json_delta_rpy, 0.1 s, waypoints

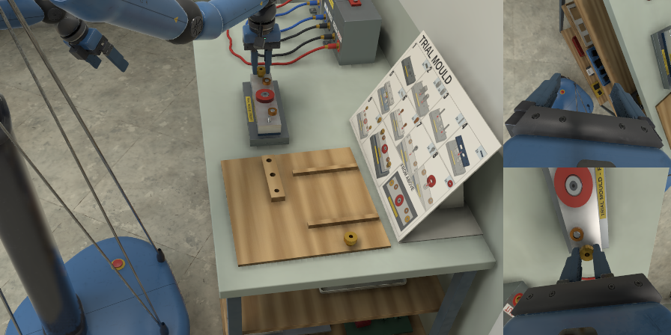R 583 102 87, 0 0 -100, -95 30 0, 24. L 200 233 124, 49 7 -87, 55 -80 24, 94. Base. Camera 34 -1085 968, 29 66 -69, 92 -40 0

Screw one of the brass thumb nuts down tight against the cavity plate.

{"right": {"position": {"x": 0.2, "y": 0.0, "z": 1.0}, "rotation": {"roll": 0.0, "pitch": 0.0, "yaw": -39.6}, "grip": 0.00}, "left": {"position": {"x": -0.3, "y": -0.1, "z": 0.3}}, "base": {"forward": -0.2, "left": -0.2, "turn_left": 0.0}}
